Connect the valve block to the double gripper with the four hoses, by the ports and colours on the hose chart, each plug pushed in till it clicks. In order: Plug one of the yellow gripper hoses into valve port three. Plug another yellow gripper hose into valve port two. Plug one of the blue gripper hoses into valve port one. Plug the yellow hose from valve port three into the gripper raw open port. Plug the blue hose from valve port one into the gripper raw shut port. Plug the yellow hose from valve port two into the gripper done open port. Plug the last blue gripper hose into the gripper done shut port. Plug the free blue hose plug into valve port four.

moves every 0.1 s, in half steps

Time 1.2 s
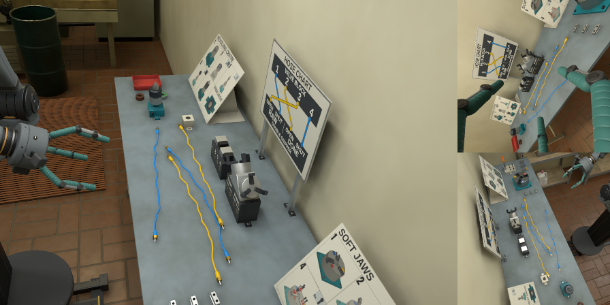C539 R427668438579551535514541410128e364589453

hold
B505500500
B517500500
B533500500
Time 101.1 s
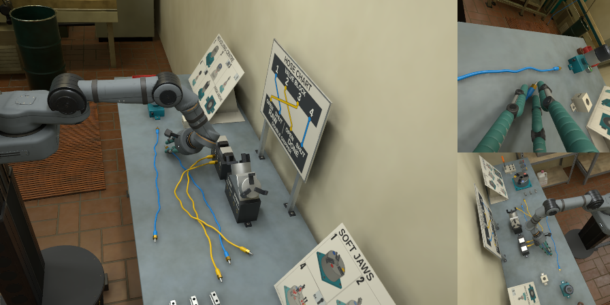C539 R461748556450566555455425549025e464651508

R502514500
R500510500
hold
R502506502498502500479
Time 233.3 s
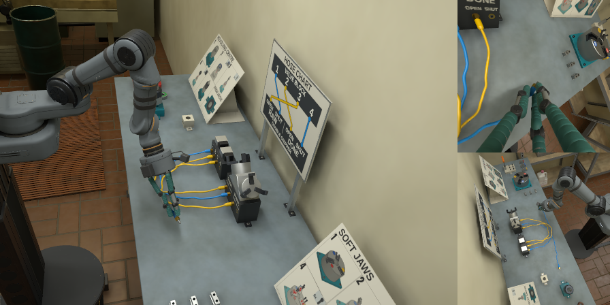C539 R478730455538582458556443440016e445612488

R556496515511450508500
R556500517505448505500
R554502517502448500500
R554504517499450494500
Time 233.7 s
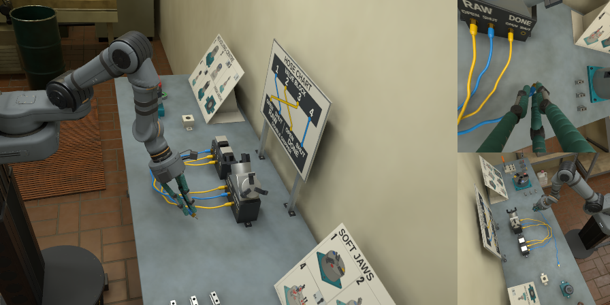C539 R490730458548584476576446464016e444610480

R554504517496452487500
R554508517497452481500
R552510516497454477500
R552512516498456475500
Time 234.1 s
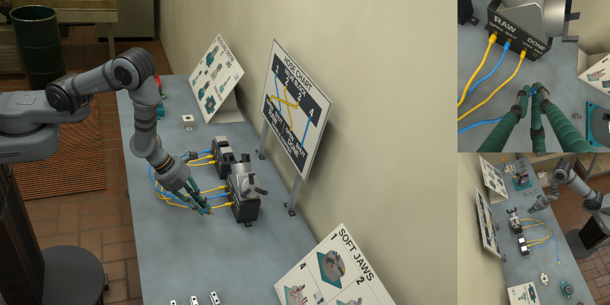C539 R501732462565576494576435493016e448616470

R552514516500456474500
R550520518502458474500
R548524516504462476500
R543526513503470482500
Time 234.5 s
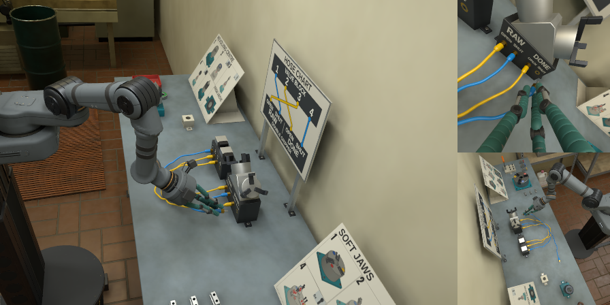C539 R512737466576564516562423512016e452629457

R533526509502476488500
R523522506501484492500
R514514504501492496500
R506506501
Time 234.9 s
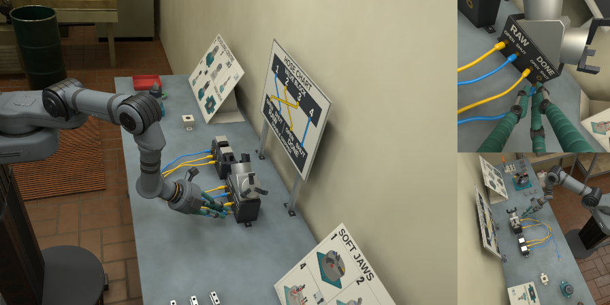C539 R516741467577560524557420517016e454638453

hold
hold
hold
hold
R500500500500498500500
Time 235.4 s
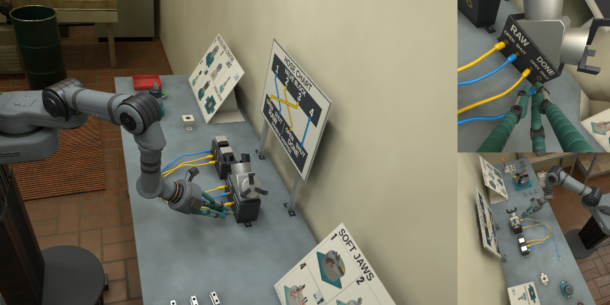C539 R516741467577560524557420517016e454638453

hold
hold
hold
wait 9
R506500503
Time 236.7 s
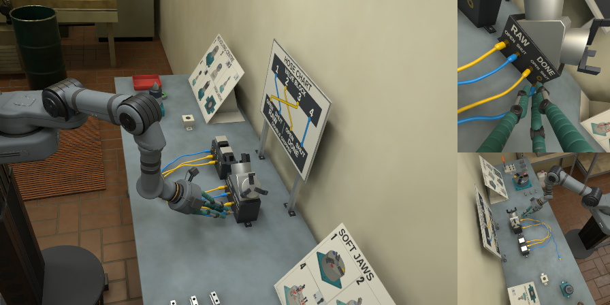C539 R516741467576560524557420518016e454638452

R509500506498498502500
R511500506
R511500506
R512500504
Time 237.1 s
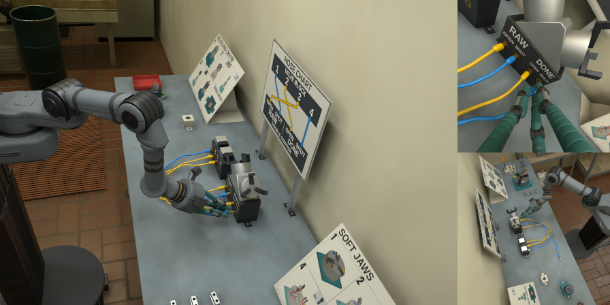C539 R519741468576561525558420519016e455638454

R514500504500498500500
R513500506
R515500506500500498500
R521500509501500496500
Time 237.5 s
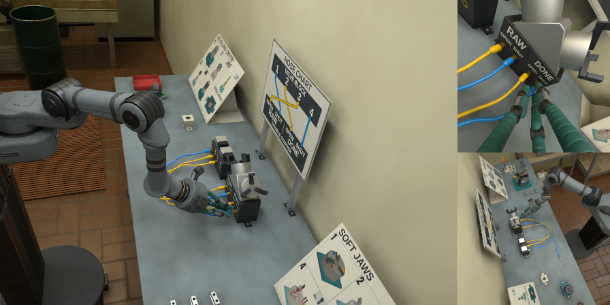C539 R521741469575561525558421519016e455638455

R524500512501498496500
R526498512
R532498515
R534500515501498494500
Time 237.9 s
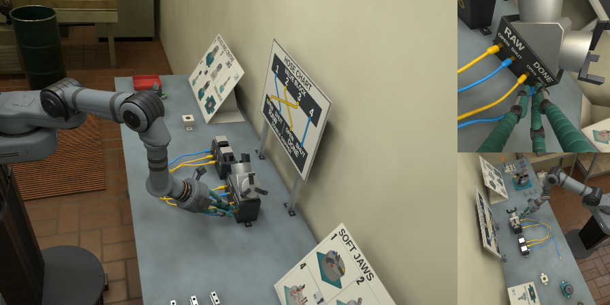C539 R522741469575561525559421518016e456638456

R534498515
R532500517
R528498515
R528500517
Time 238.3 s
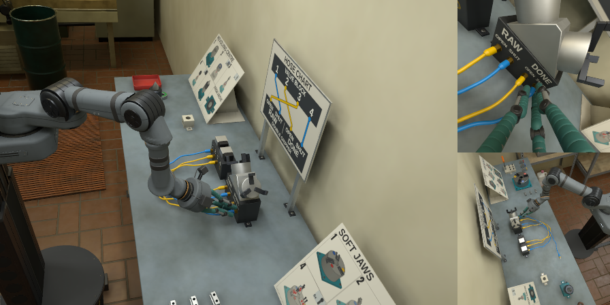C539 R523741469575561525559421518016e456638457

R528502515
R520502511
R509500507499498496500
R500500502498498498500
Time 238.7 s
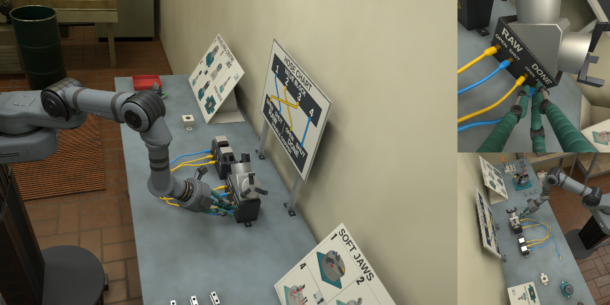C539 R523741469576561524558421518016e456638457

R494500499500498500500
R492500499
hold
hold
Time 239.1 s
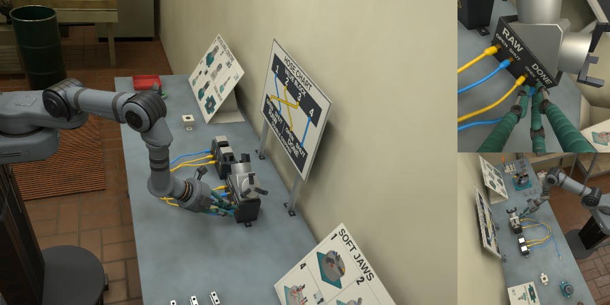C539 R523741469576560525557420519016e456638456

hold
hold
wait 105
R492500499500500502510
R494500499500500502508
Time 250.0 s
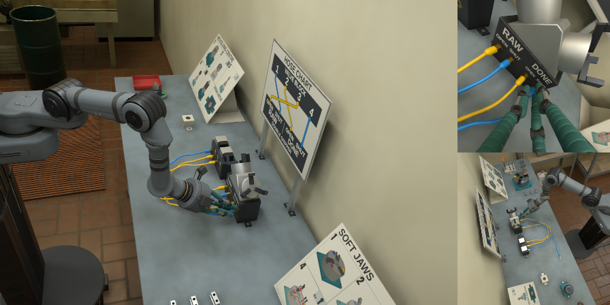C539 R523741469576561525558421519018e456638456

hold
R496498497
R496494499
R492486501
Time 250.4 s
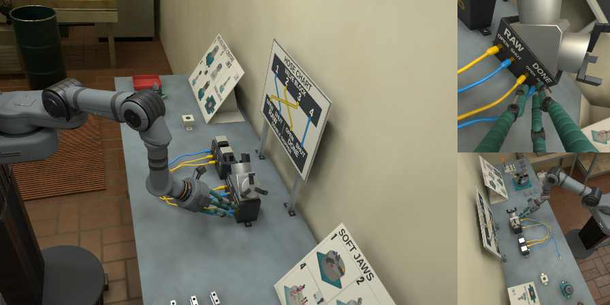C539 R522740469575561525558421519024e455637456

R479472505500498500500
R468464513500496502514
R454460533497490506500
R443462554496484512500
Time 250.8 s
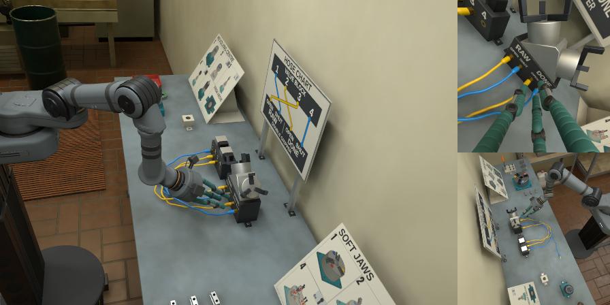C539 R513731474572564528559423523032e452628457

R436472569493476517500
R435482579491470521500
R437488581486468524500
R438494583484466526500
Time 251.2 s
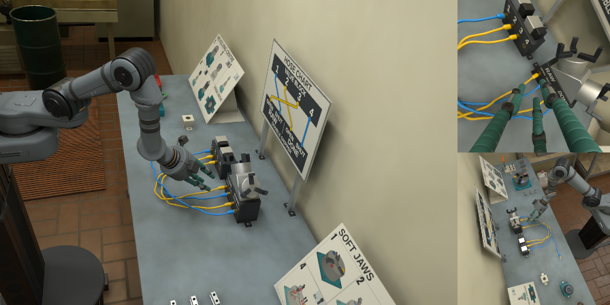C539 R499727491554576535563435543038e448614467

R438498583484462526500
R439500579482460522500
R437502577483460518500
R435504581486458514500
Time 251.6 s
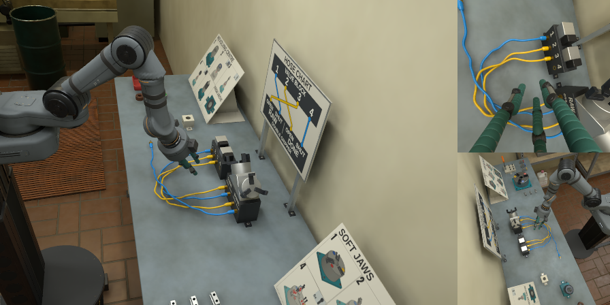C539 R485727508531587537555452568038e445606481

R434504583493458509500
R435504581497458504500
R431506578506456499500
R431508576515456496500
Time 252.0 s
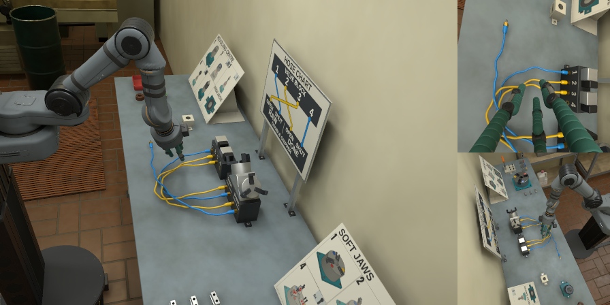C539 R470728526517588545530452582038e445605491

R432510572521460495500
R434510571525462496500
R434512571529462496500
R435516569531464497500
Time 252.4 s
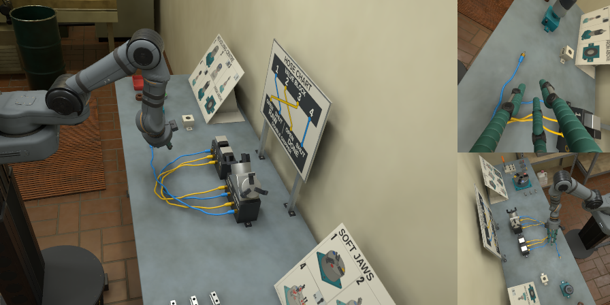C539 R455730542504577564504436577038e452613494

R433520566530468501500
R435524565528470502500
R445532556522474501500
R455536543516480501500
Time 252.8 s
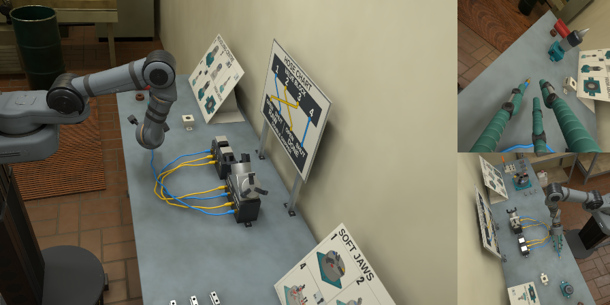C539 R442736555488564576490423563038e461629498

R469536528512486502500
R483532516506492501500
R495522505502496500500
R498512502
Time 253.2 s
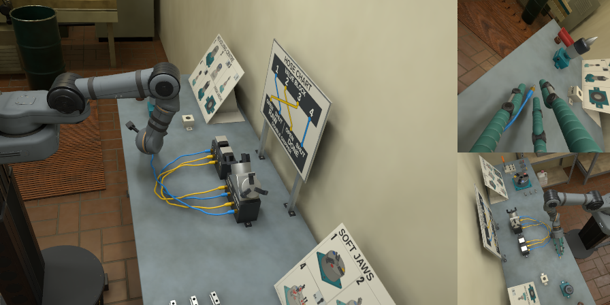C539 R439742558483560578487420559038e464640501

hold
R500502500500500500500
hold
hold
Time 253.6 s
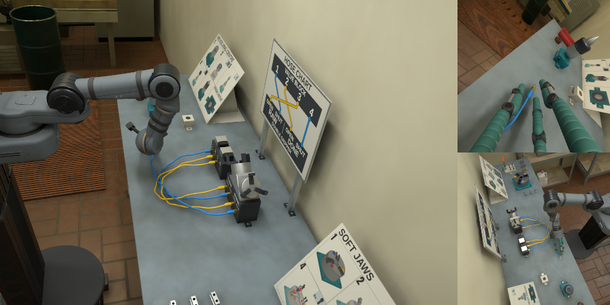C539 R439743558483560578487420559038e464641501

R505506505500498500496
R509514509500496500492
R510520512
R510522512500498500496
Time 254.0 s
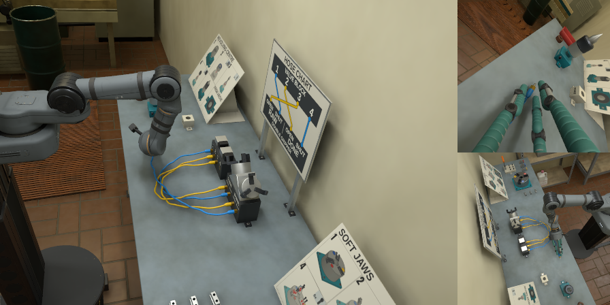C539 R440746560481560578486420558029e464643503

R507522509
R504520503500500500495
R500514500
R500510500
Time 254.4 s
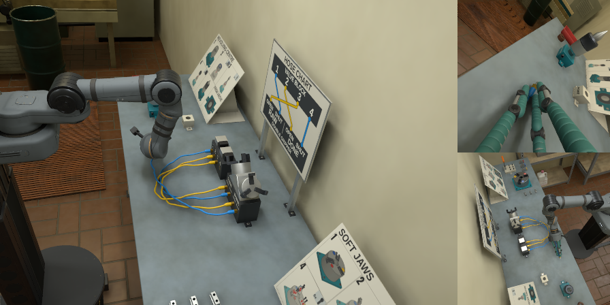C539 R441749561480559578485419557021e465647504

R502508500498500500500
R502508500498500500478
R502510500
R504510501498502500500
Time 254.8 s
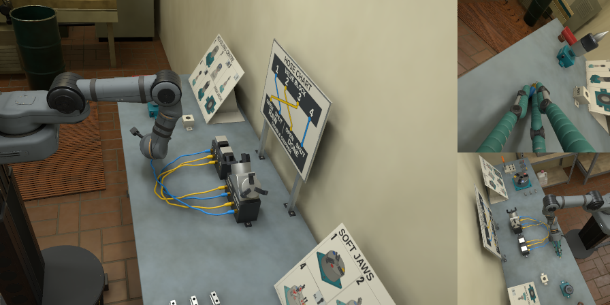C539 R440749560480559578485419557017e465648503

hold
hold
hold
hold
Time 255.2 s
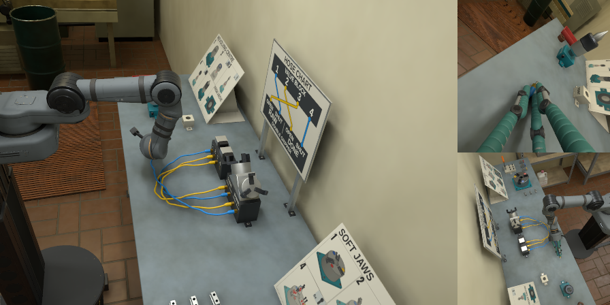C539 R440749560480559578486419557016e465648503

hold
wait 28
R506494501
R506476501496502499500
R505452497494508499500
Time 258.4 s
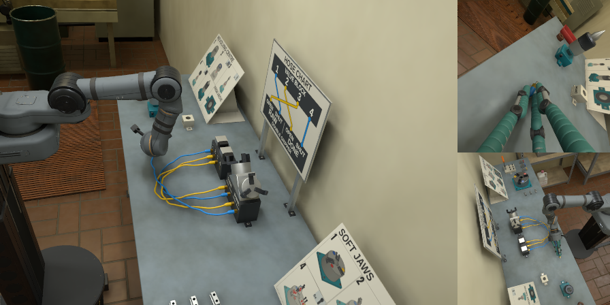C539 R441746561481561577486421559016e464644504

R508436487490518498500
R522436475482526497500
R534446463476532498500
R543464458472536500500
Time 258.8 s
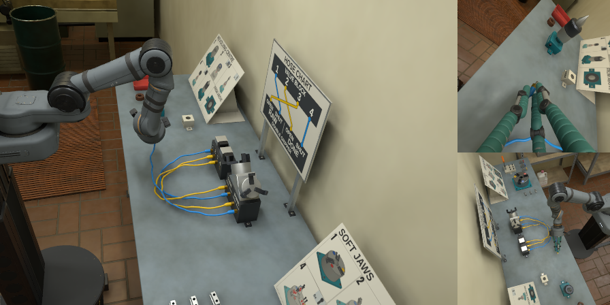C539 R447733554499573569499431573016e457623503

R545476459469536501500
R547484459469538505500
R549490459471540506500
R553496458477542506500
